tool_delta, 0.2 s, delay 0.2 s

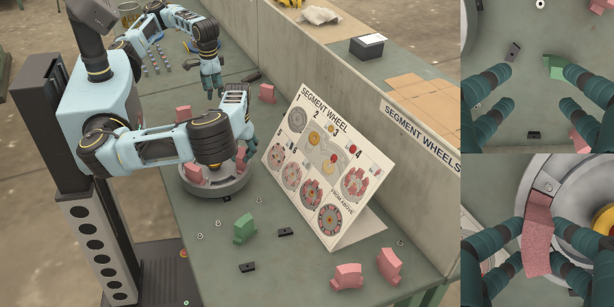R -23 812 933, -1 100 1, -98 -1 18, 18, tips 19 -17 130, 19 18 130, -19 17 130, -19 -17 130. L -112 730 1184, 0 100 0, -29 0 96, 44, tips 18 30 131, 19 -30 131, -19 -30 131, -19 30 131. Base. Camera 919, -5 65 76, 100 7 0

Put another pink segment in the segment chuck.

R500500497500500500522t500487500i500512500m500513500r500487500 L431536517500500439500t500501500i500500500m500500500r500500500 B500500500
